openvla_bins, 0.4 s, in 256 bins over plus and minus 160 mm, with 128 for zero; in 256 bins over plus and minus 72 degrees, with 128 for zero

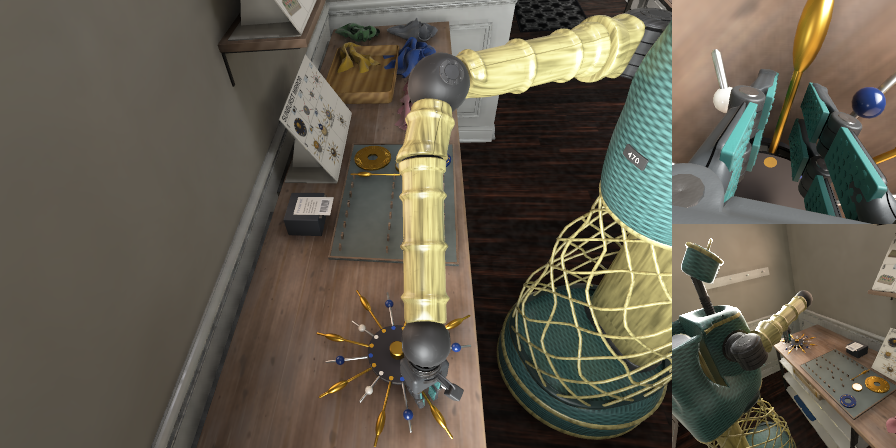R 188 362 902, 13 67 73, -89 40 -21, 22. Camera 966, -13 -67 -73

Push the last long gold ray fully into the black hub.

125 114 113 128 128 128 50
